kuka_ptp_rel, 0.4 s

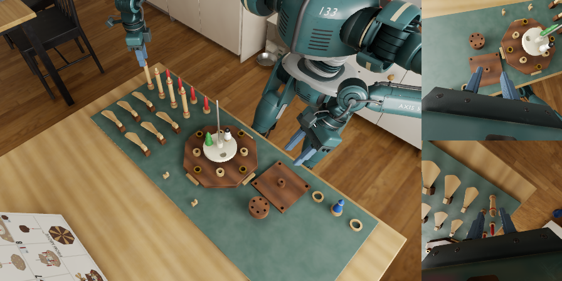R joints 121 70 -123 97 -80 85 -112, 443 -413 148, 0 1 -100, -70 -71 -1, 34. L joints 110 72 -109 137 74 -62 42, 406 211 156, 46 -23 -86, -46 -89 0, 40. Torso joints 399. Base. Camera 864 421 833, -39 -46 -79, -72 69 -5

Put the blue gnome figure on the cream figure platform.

L: PTP_REL {A1 -4.08, A2 16.98, A3 -1.16, A4 -5.39, A5 8.97, A6 4.94, A7 -32.06}
